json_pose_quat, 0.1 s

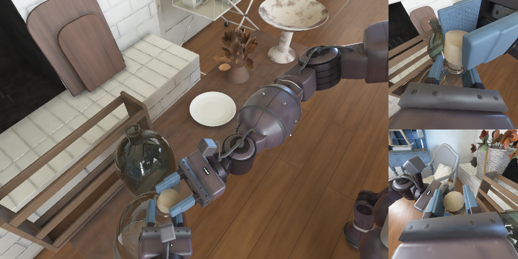R 663 424 368, 31 95 0, 94 -30 18, 40. L 680 436 307, 72 -68 -13, -67 -65 -36, 42. Camera 482 526 839, 42 -44 -79, -78 -62 -6
{"right": {"position": [0.663, 0.424, 0.368], "rotation": [0.364, -0.531, -0.466, -0.607], "gripper": 0.040}, "left": {"position": [0.680, 0.436, 0.307], "rotation": [0.126, 0.636, -0.401, 0.647], "gripper": 0.042}}

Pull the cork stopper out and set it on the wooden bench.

{"right": {"position": [0.660, 0.421, 0.380], "gripper": 0.031}, "left": {"position": [0.681, 0.436, 0.308], "rotation": [0.113, 0.632, -0.409, 0.648], "gripper": 0.032}}
